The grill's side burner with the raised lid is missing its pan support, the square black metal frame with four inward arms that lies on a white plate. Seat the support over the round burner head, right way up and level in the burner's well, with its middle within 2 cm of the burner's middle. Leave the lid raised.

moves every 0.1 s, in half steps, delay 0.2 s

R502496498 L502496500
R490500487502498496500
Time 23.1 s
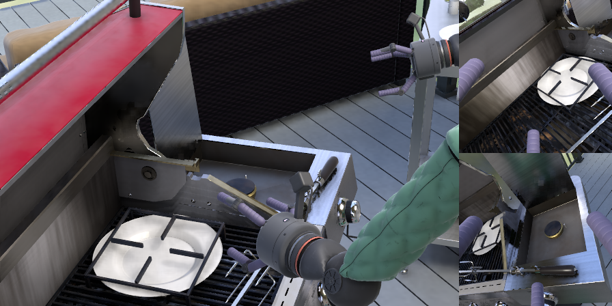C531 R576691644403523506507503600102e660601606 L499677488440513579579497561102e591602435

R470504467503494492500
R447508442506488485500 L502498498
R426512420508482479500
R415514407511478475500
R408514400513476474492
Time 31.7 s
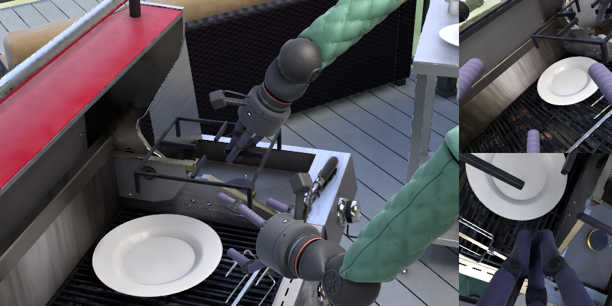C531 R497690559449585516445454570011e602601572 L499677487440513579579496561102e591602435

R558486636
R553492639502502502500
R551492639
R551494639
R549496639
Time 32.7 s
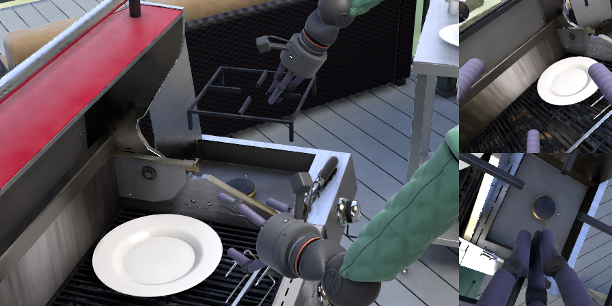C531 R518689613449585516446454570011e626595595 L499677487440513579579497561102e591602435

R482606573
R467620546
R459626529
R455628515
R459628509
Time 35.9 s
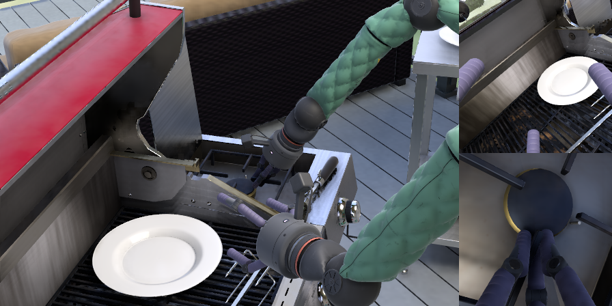C531 R507758633449584517446453570011e597641611 L499677487440513579579496561102e591602435

hold
R504496500
hold
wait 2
R502496500500500502519
R502498500500500500500
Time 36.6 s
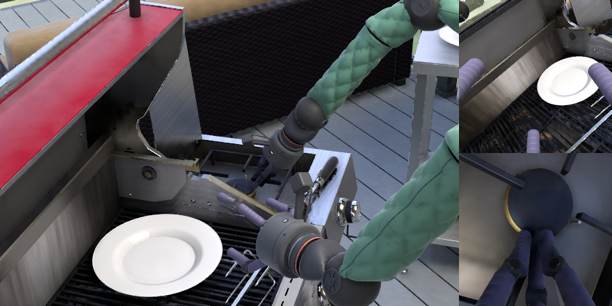C531 R508758633448584517446453570011e597641611 L499677487440513579579497561102e591602435

hold
hold
hold
hold
hold
R506484497
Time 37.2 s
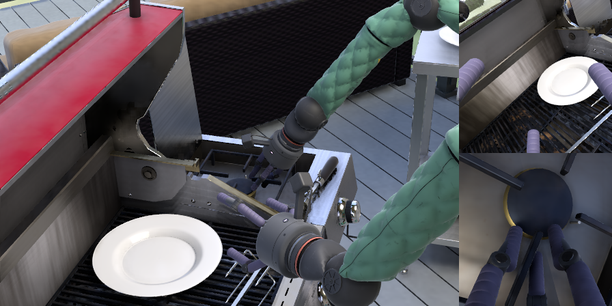C531 R508758633449584516446453570030e597641611 L499677487440513579579497561102e591602435

R512466497500500498500
R521438493
R533414490500500498524
R545396485
R552386482500500500540
R556386481500500500540
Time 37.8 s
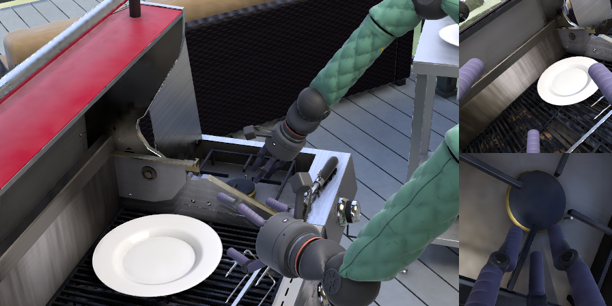C531 R510750632449585516446454570030e600634611 L499677487440513579579497561102e591602435

R556390481500500500540
R552402482500500500540
R546416484500500500535
R535440488
hold
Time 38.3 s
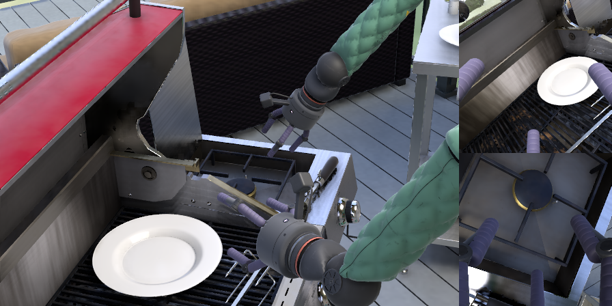C531 R520728629449584517446453570087e612614608 L499677487440513579579497561102e591602435

R509484495
hold
hold
hold
R502498500
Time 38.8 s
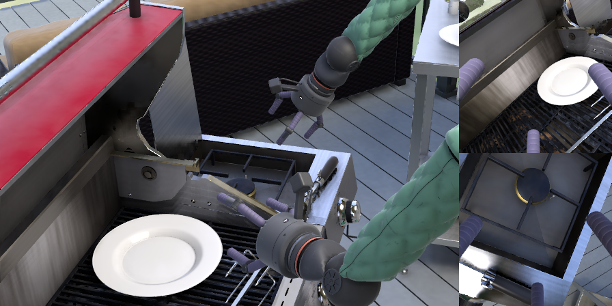C531 R524720627449584517446453570102e618608607 L499677487440513579579497561102e591602435

hold
hold
hold
hold
hold
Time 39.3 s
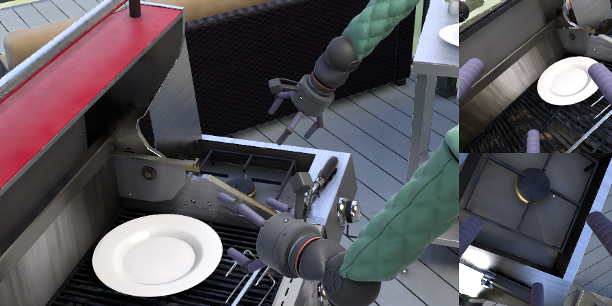C531 R524720627449584517446453570102e618608607 L499677487440513579579497561102e591602435

hold
hold
hold
hold
hold
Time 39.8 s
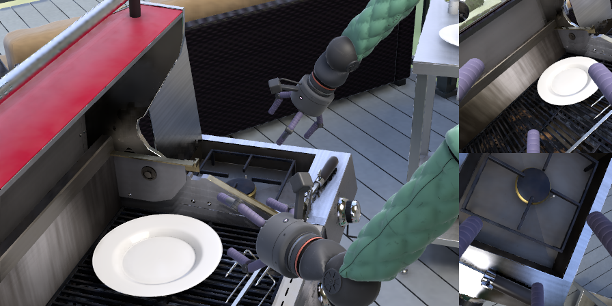C531 R524720627449584517446453570102e618608607 L499677487440513579579497561102e591602435

done
